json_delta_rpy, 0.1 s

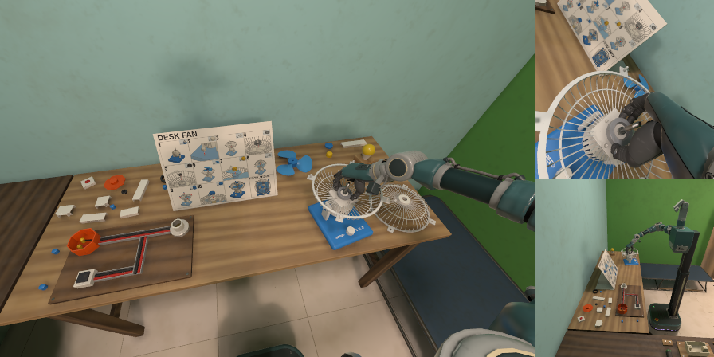R 514 -357 154, 0 0 -100, 87 50 0, 40, tips 15 20 124, 24 76 125, 6 74 125, -10 43 56, -22 42 51. Base. Camera 130 -21 727, 65 -12 -75, -19 -98 0

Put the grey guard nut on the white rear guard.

{"arm": {"position": {"x": -0.9, "y": 1.2, "z": -0.6}, "rotation": {"roll": 0.0, "pitch": 0.1, "yaw": -5.8}, "grip": 0.26}}
